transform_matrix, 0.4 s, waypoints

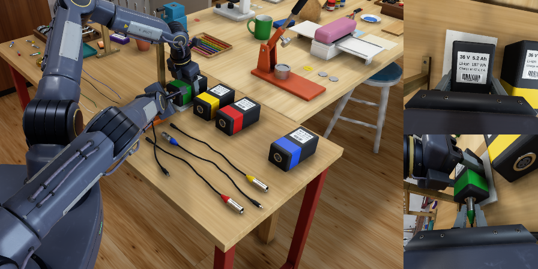R 290 570 50, 12 88 -46, 51 -45 -73, 17. L 356 653 39, 16 19 -97, 75 -66 0, 70. Camera 419 -531 761, -1 79 -62, 100 3 3
right matrix: 0.850 0.512 0.122 0.290 0.144 -0.450 0.882 0.570 0.506 -0.732 -0.456 0.050; gripper: 0.017
left matrix: 0.638 0.753 0.162 0.356 0.730 -0.658 0.186 0.653 0.246 0.000 -0.969 0.039; gripper: 0.070

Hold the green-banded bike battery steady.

right matrix: 0.850 0.512 0.121 0.290 0.146 -0.450 0.881 0.569 0.506 -0.731 -0.457 0.050; gripper: 0.033
left matrix: 0.640 0.753 0.157 0.356 0.730 -0.659 0.181 0.655 0.239 -0.001 -0.971 0.039; gripper: 0.060
